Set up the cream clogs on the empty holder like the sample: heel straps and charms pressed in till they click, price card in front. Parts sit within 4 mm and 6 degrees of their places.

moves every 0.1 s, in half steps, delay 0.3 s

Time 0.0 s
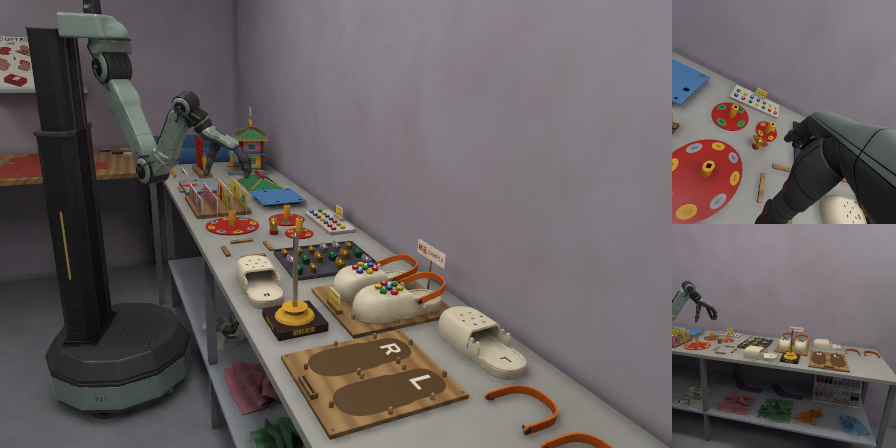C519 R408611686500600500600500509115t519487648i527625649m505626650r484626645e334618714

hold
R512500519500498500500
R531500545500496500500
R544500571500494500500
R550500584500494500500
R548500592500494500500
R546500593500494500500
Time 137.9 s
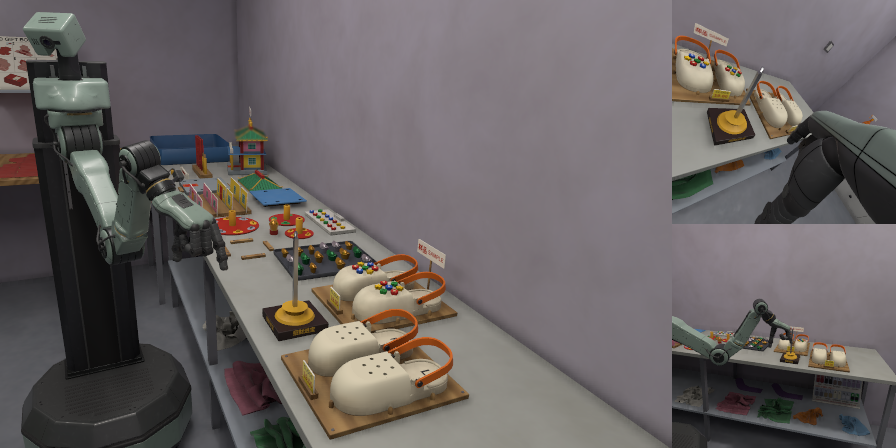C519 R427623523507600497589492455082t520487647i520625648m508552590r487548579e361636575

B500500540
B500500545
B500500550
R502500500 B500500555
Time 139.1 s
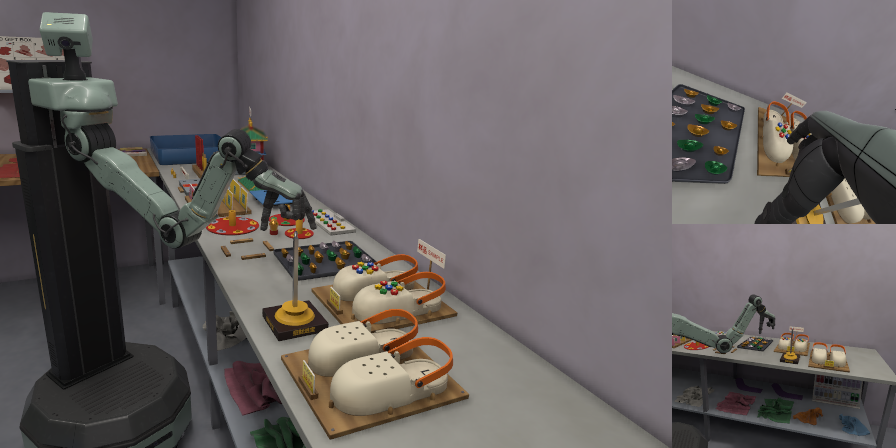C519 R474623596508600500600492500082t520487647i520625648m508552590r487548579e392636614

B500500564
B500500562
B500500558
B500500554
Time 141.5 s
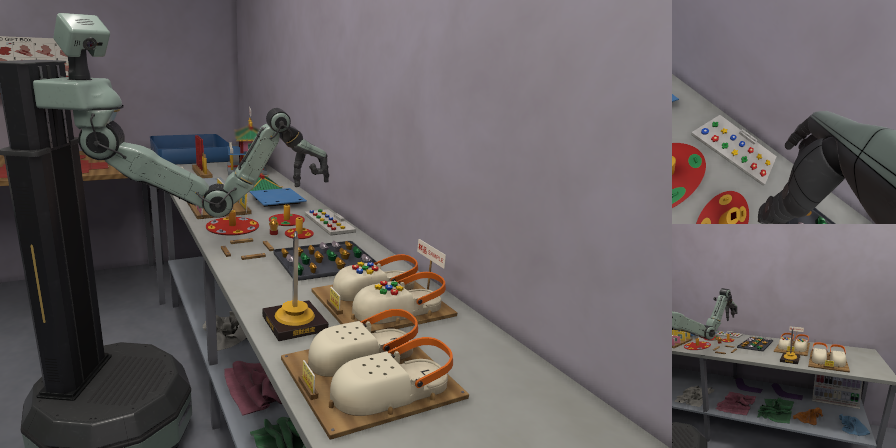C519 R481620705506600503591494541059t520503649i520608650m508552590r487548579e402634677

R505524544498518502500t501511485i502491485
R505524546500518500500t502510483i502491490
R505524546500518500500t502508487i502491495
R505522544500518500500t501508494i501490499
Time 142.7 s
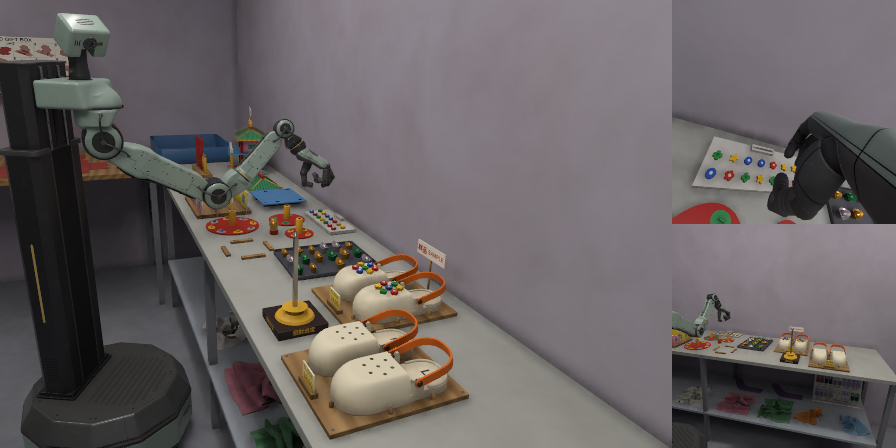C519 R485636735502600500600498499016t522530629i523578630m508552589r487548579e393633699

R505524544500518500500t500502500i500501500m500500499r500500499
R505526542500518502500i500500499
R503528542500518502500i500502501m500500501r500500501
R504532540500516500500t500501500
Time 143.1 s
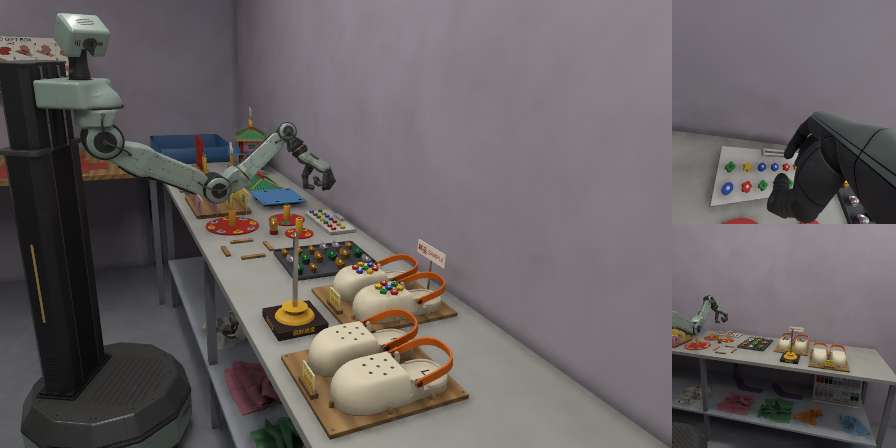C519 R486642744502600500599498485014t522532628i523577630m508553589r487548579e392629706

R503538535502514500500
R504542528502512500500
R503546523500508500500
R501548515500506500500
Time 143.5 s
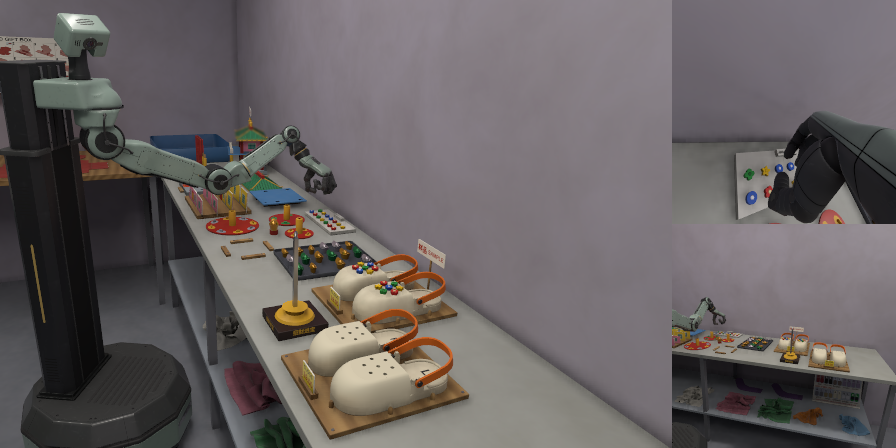C519 R487649753500600499596500472013t522533628i523579631m508553589r487548580e392623712

R500544508500504498500
R501536504
R500520500
hold
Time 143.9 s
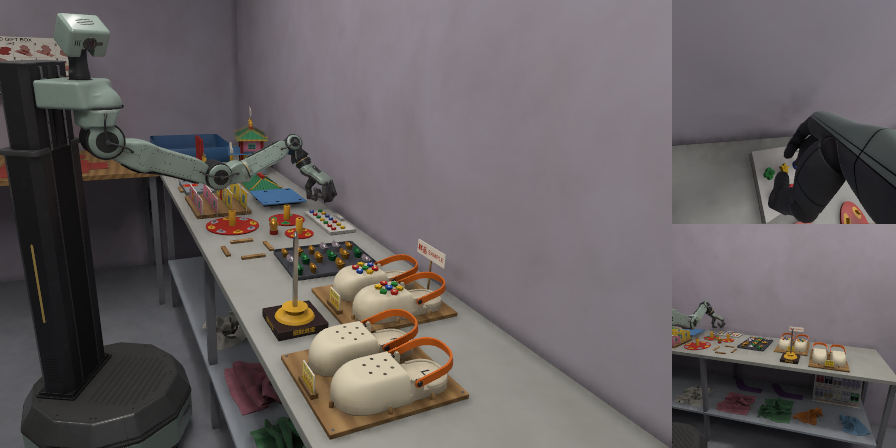C519 R488660758499600499594501466013t522534628i523579631m508553589r487548580e391622714

R500500500
hold
hold
hold
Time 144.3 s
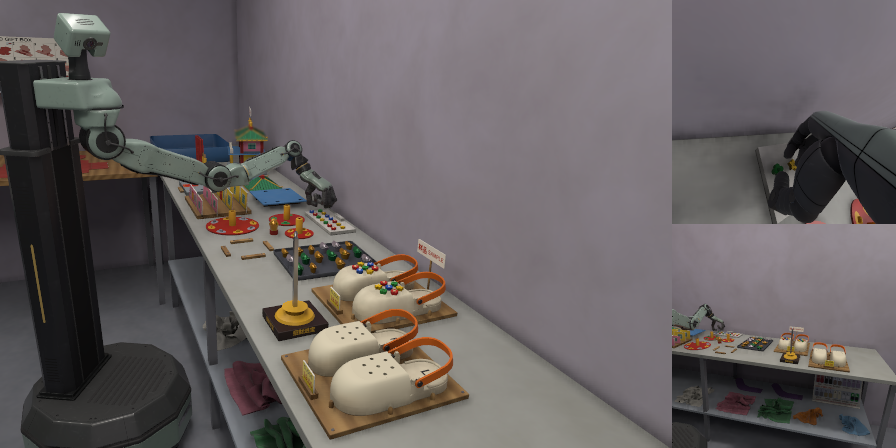C519 R488663758500600499594500466013t522534628i523579631m508553589r487548580e390623714

hold
R500506500
R500514500
R498518500
R498516500502500500500
R500508500
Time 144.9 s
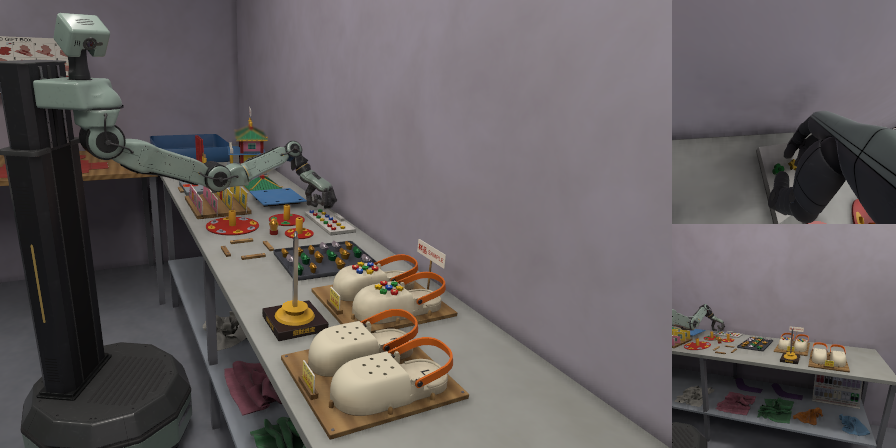C519 R488665758500600500594500466013t522534628i523579631m508553589r487548580e390623714

hold
hold
Rt500501500i500498499
Rt500505500i500495499
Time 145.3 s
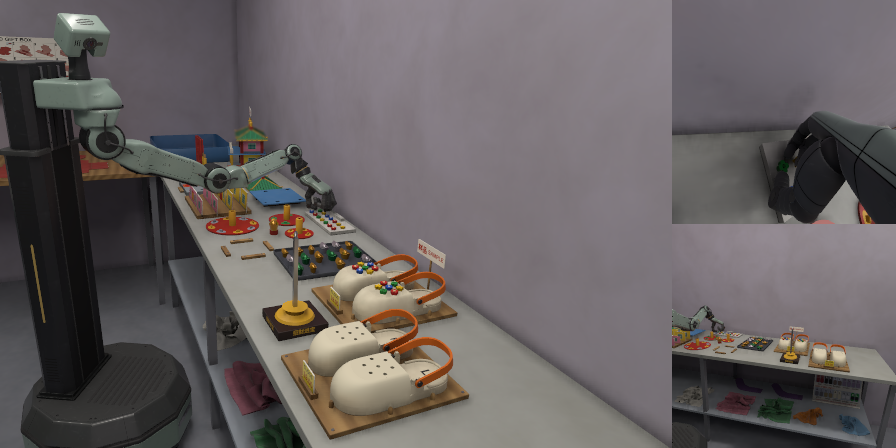C519 R488667758500600500594500466013t522534628i523579631m508553589r487548580e390624713

Ri500495500
Ri501495500
Ri501495500
Rt500501500i501495500
Rt500501500i500495500
Rt500502500i500495500
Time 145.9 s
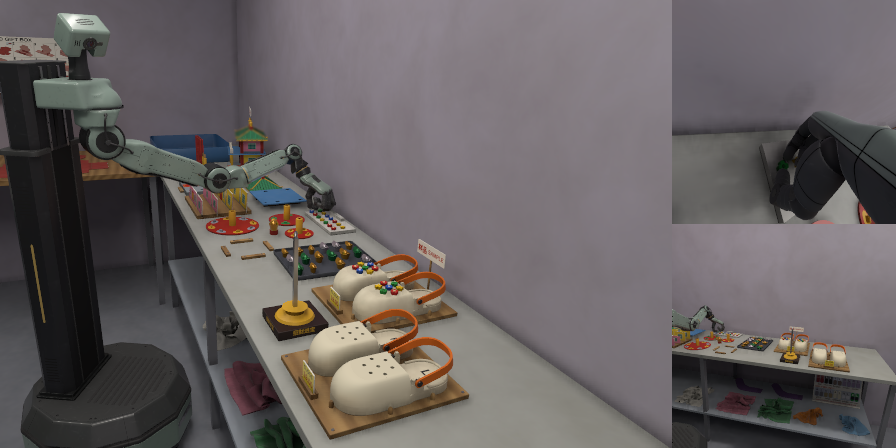C519 R488667758500600500594500466005t522538628i524573631m508553589r487548580e390624713

Rt500500499i500499499
Rt501502498i501497498m500500498r500500497
Rm500500496r500500496
R500494500t500504499i500496499
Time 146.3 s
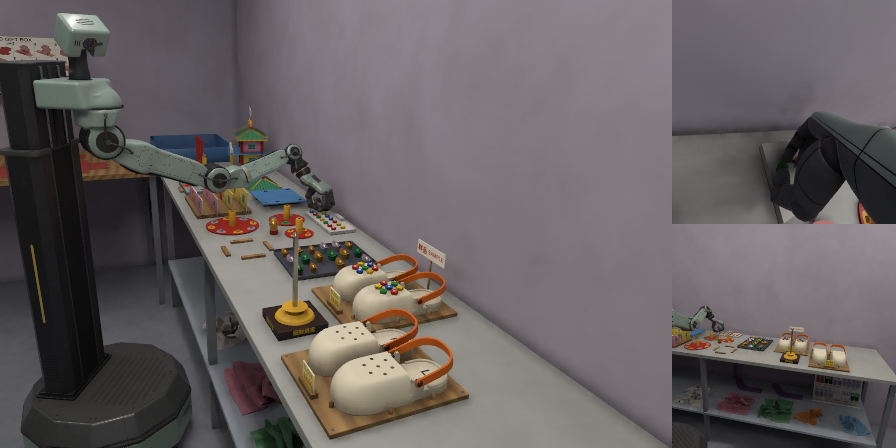C519 R488667758500600500594500466003t522539629i524569631m508553589r487548580e390624713

R498484502m500500496r500500496
R498472502m500500496
R500466500i501496498m500500496r500500497
R500476500m500500496r500501497
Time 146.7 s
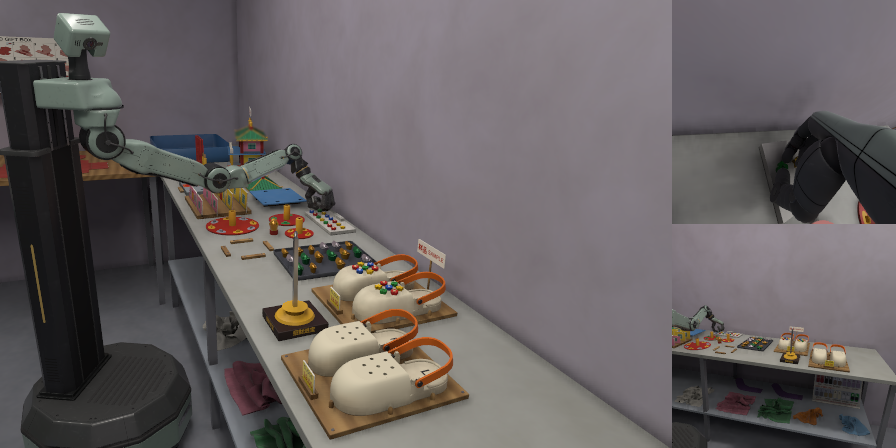C519 R488666758500600500594500466003t522539629i524569631m508553585r487548576e390624713

R500492498
Rm500501497r500501498
hold
R498498500r500501498
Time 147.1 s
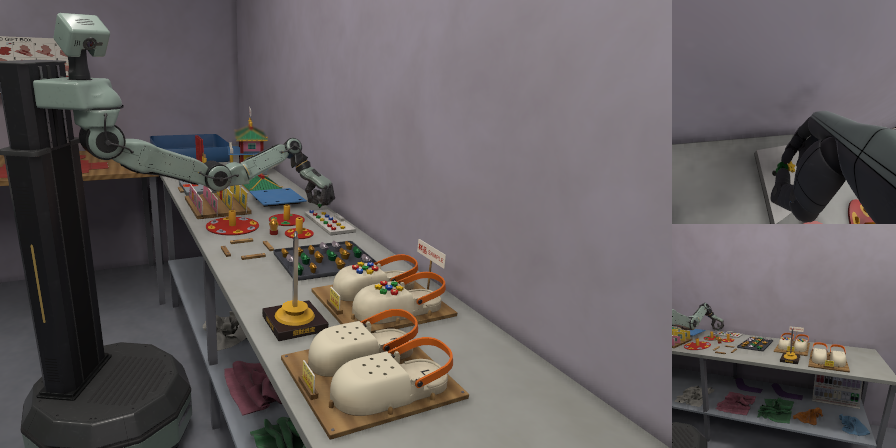C519 R487661758500600500594500466003t522539629i525569631m508553580r487549572e390622714

R493480505500490500500
R485462513500478500500
R478448518500470500500
R475442519500468500500
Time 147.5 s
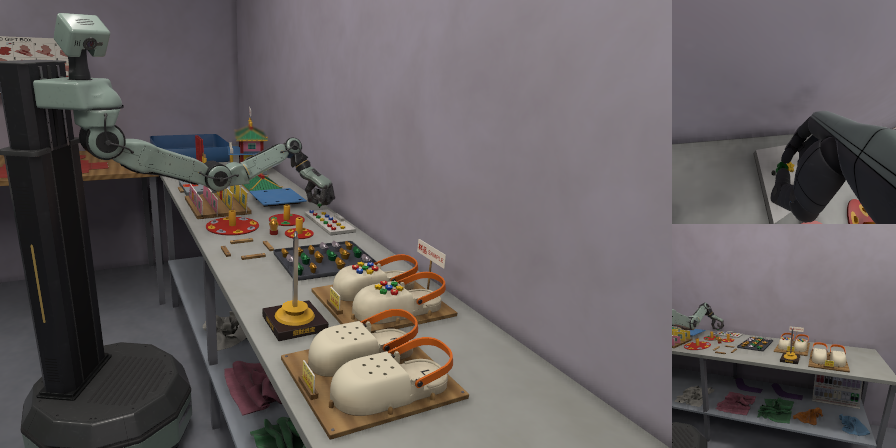C519 R487659759500600500595500469004t522539629i525569631m508554578r487550569e390623714

R475440519500466500500
R475440521500466502500
R477440522500466502500
R477438520500466500500
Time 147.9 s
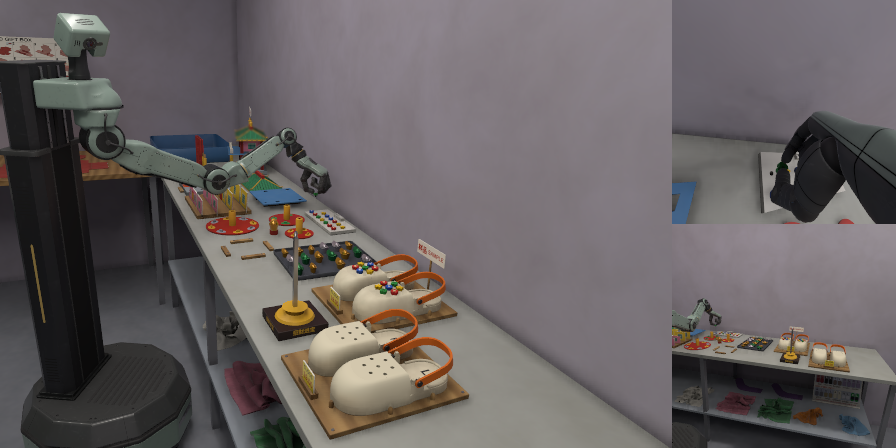C519 R482647763500600500600500493004t522539629i525569631m508554578r487550569e389626713

R475440519500466500500
R475440519500466502500
R475438521502466502500
R475440519502466500500
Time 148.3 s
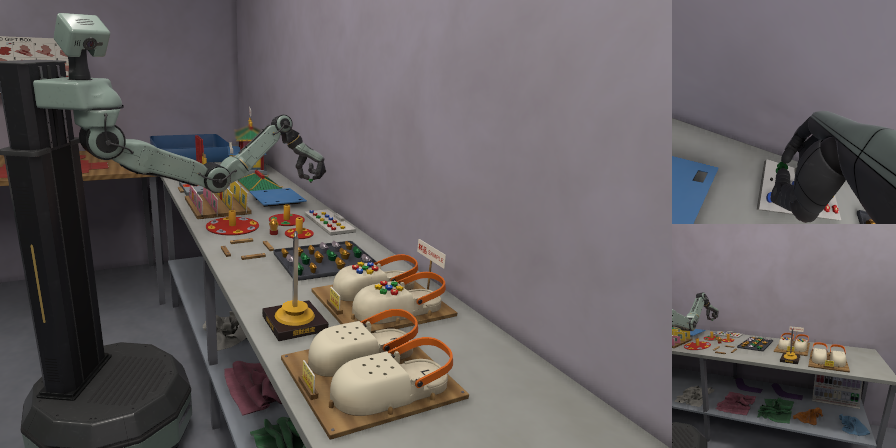C519 R476633768501600499598500519004t522539629i525569631m508554578r487550569e390623714

R477440520500466500500
R475440519500468502500
R477440520502468502500
R478446518502470500500
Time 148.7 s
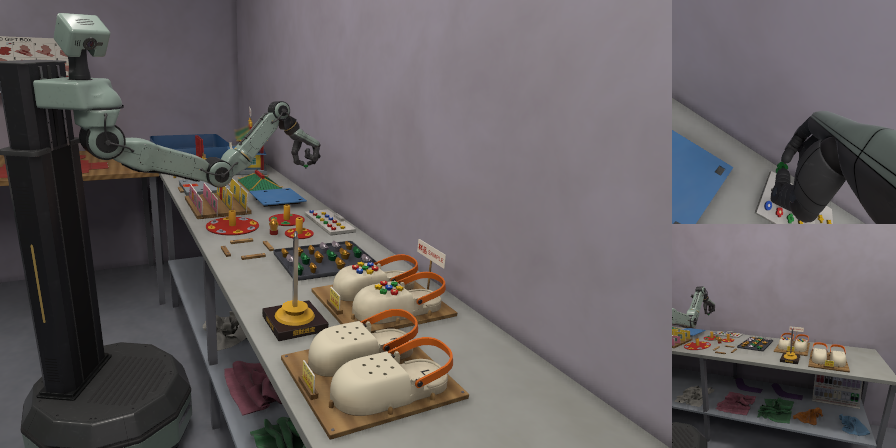C519 R471620772501600499590500545004t522539629i525569631m508554578r487550569e392617715

R483456515500474500500
R487466512500480502500
R493482505
R498494500502498500500
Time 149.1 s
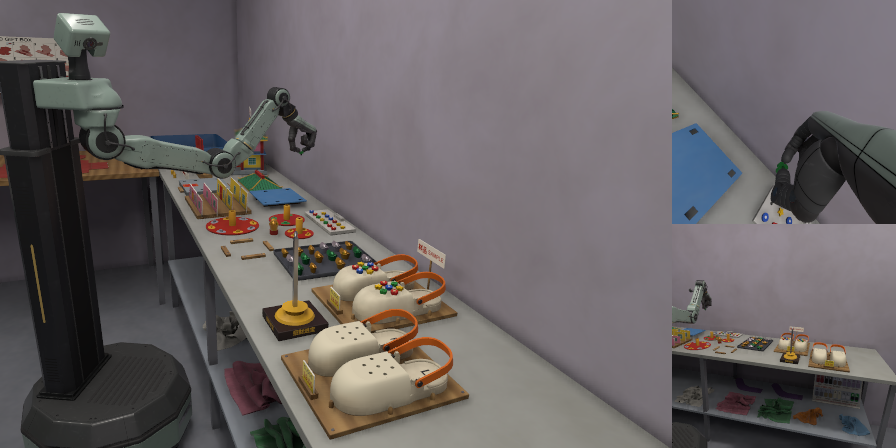C519 R466608776501600499577500564004t522539629i525569631m508554578r487550569e395609716

hold
hold
hold
hold
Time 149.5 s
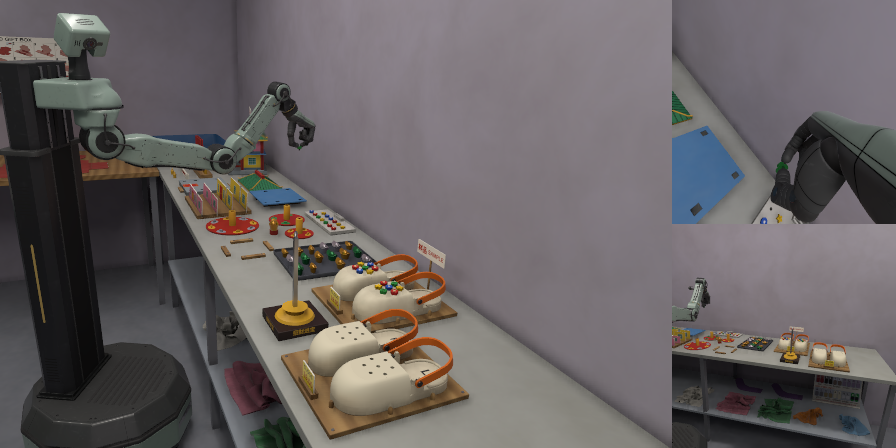C519 R465605777500600500574500567004t522539629i525569631m508554578r487550569e396607716

R500502502
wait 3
B500500499
B500500494
B500500487
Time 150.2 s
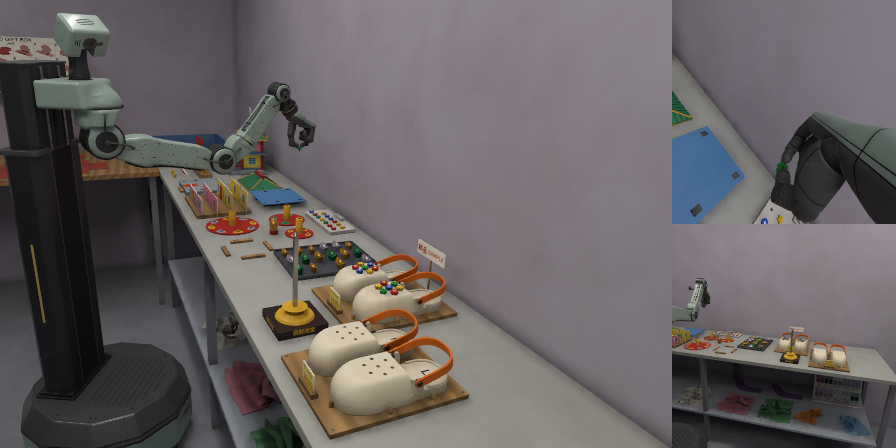C519 R465606777500600500574500567004t522539629i525569631m508554578r487550569e395607716

B500500479
R501500496 B500500473
B500500467
R500498498 B500500461
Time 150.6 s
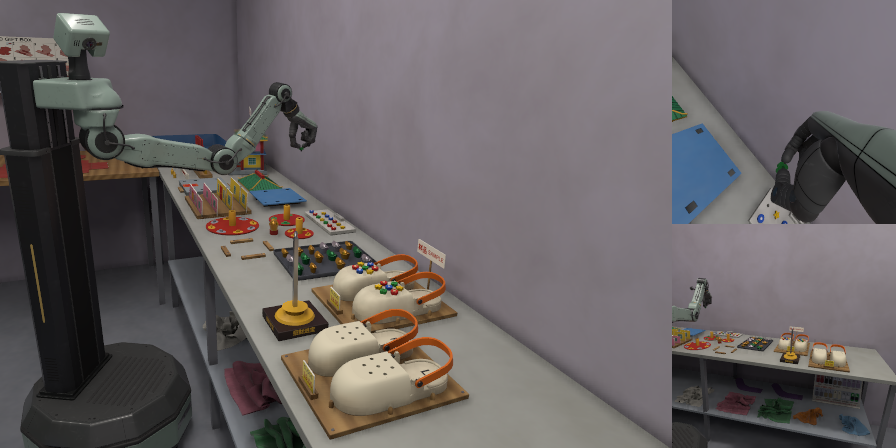C519 R469606771500600500577500564004t522539629i525569631m508554578r487550569e397607713

R500498498 B500500456
B500500451
R500500498 B500500446
B500500443
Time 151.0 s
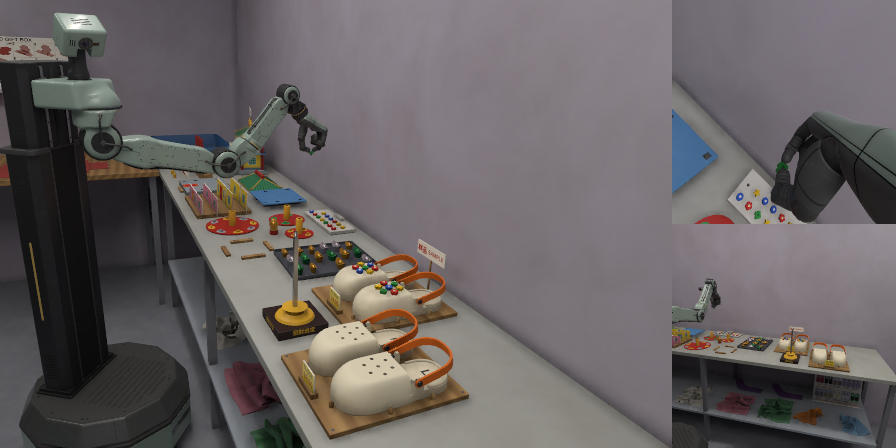C519 R481605750500600500584500555004t522539629i525569631m508554578r487550569e403607700

R500500498 B500500440
B500500437
B500500435
B500500434
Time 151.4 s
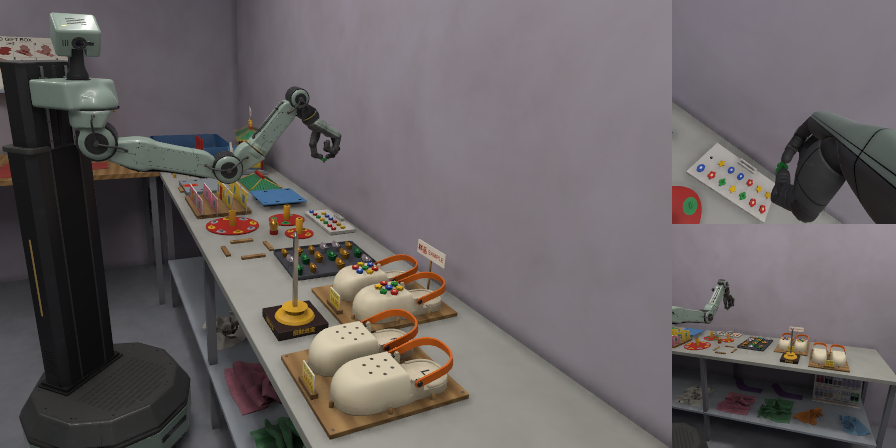C519 R495606715500600500592500539004t522539629i525569631m508554578r487550569e409607680

B500500433
B500500433
B500500435
B500500436
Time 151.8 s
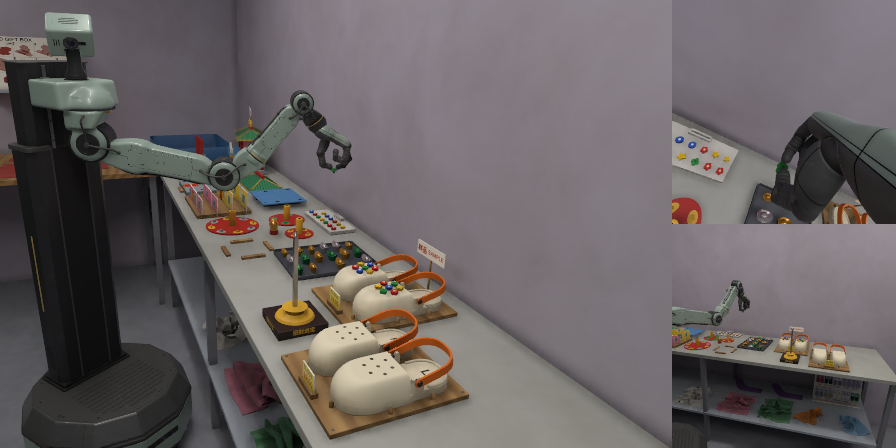C519 R502606673500600500598500519004t522539629i525569631m508554578r487550569e411607656

B500500438
B500500441
B500500446
B500500450
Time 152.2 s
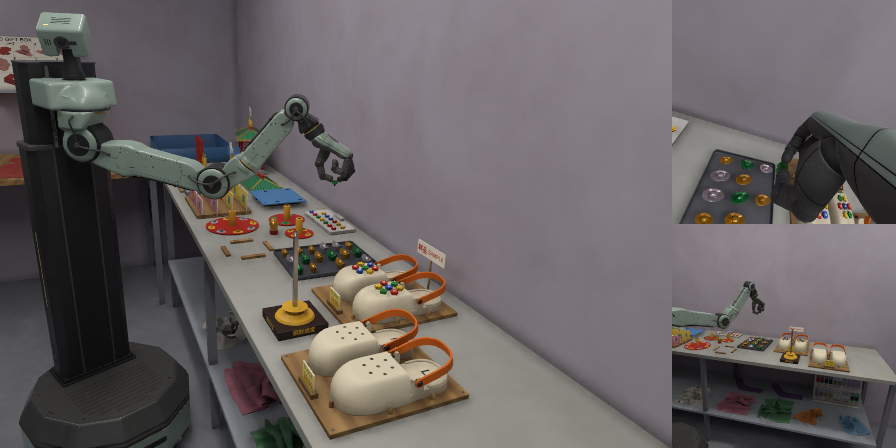C519 R501606631500600500600500499004t522539629i525569631m508554578r487550569e408607633

B500500454
B500500459
B500500465
R502500502 B500500472
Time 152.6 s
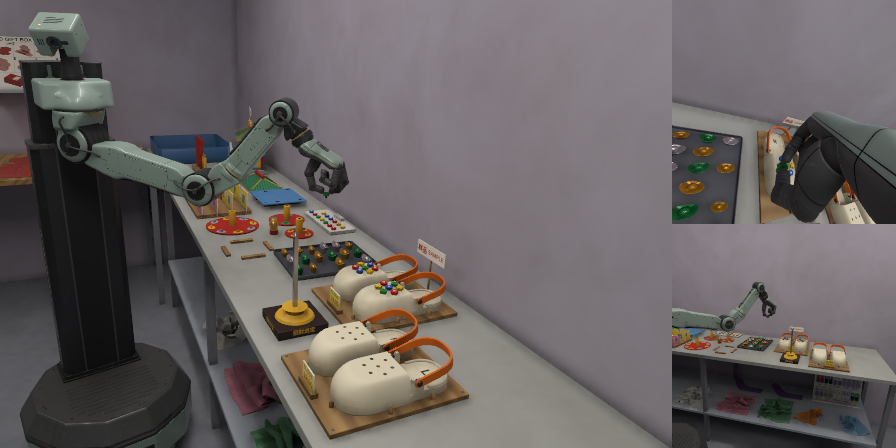C519 R494606599500600500599500484004t522539629i525569631m508554578r487550569e403607616

B500500478
B500500485
R500498502 B500500491
B502500497
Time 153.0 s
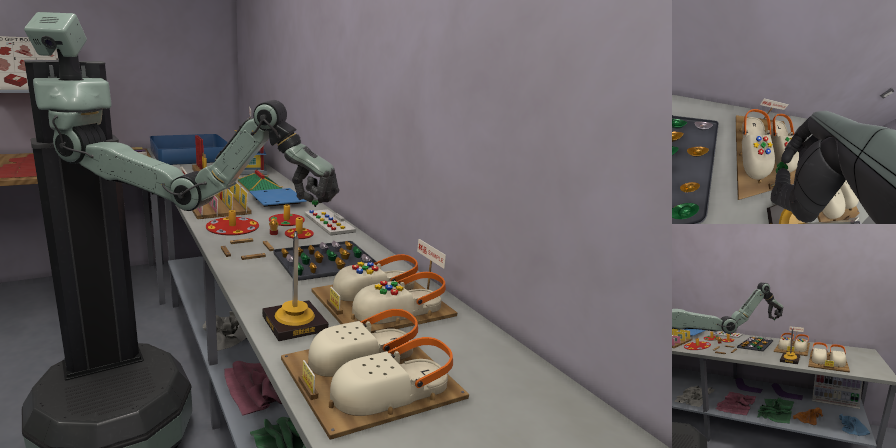C519 R488606581500600500597500475004t522539629i525569631m508554578r487550569e398607606

R500500502 B508500498
B519500496
B530500494
B539500492
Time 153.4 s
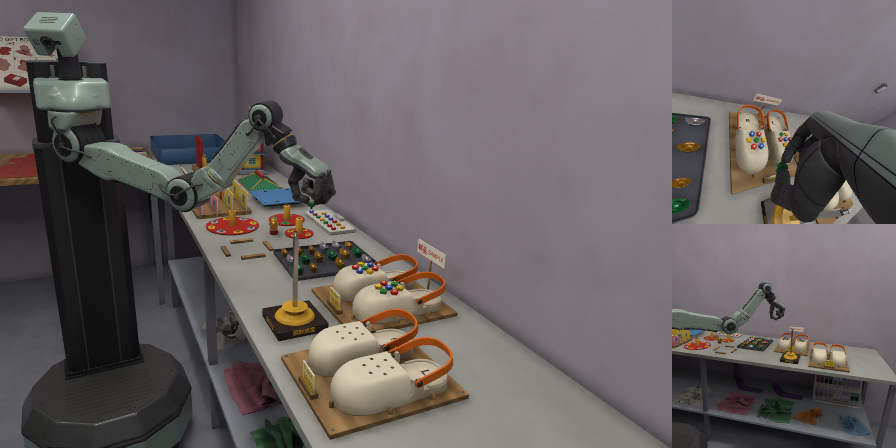C519 R487605578500600500596500473004t522539629i525569631m508554578r487550569e398607603

B547499489
Rt502504499 B552499487
B555499489
B555500489
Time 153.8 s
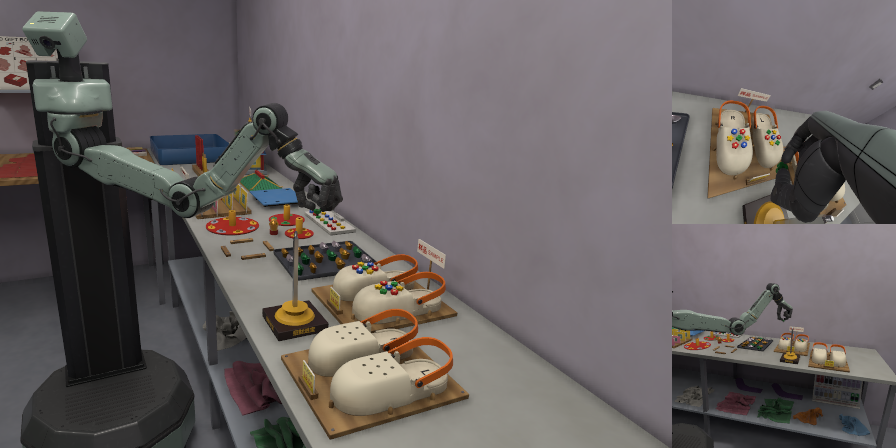C519 R492606557500600500595500470004t522539629i525569631m508554578r487550569e404607586

B554499489
B550499488
B544500490
B536500493
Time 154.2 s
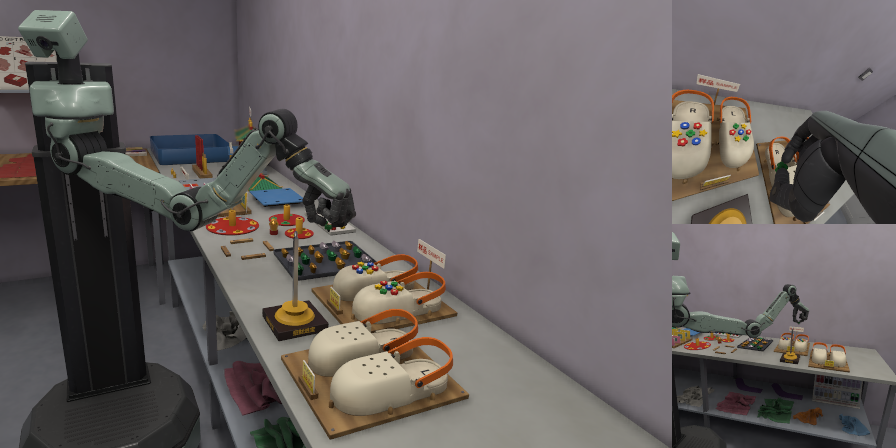C519 R500606528500600500594500467004t523539629i525569631m508554578r487550569e413607560

B526500494
B515500496
hold
R499496504498500500500
